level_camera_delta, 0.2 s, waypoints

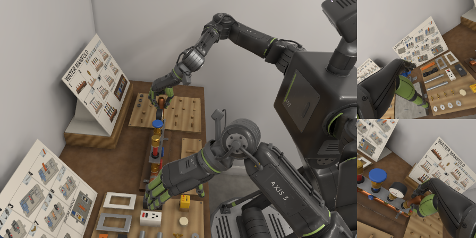R -21 615 820, 0 100 -2, -100 0 5, 15, tips 16 30 124, 24 57 125, 5 63 124, -11 43 56, -22 41 51. L 36 522 355, 0 100 0, 100 0 8, 96, tips 15 12 123, 21 -106 124, 4 -106 125, -13 -107 122, -28 -104 102. Base. Camera 1635, 5 64 77, 100 -8 0

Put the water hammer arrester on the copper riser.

R500500500500500500486t501515495i499493497m500493497r501500500l501499501 L500500500 B500500500
